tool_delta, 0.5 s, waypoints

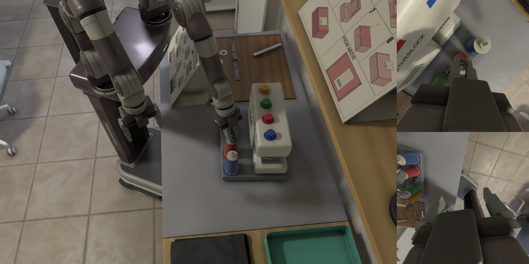R -214 849 577, 0 100 0, -89 0 -46, 94. L 80 1060 673, 20 93 -32, -85 0 -53, 16. Base. Camera 1226, -4 83 55, 100 5 0

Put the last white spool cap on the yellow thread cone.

R500500500 L493497489500500500519 B500500500
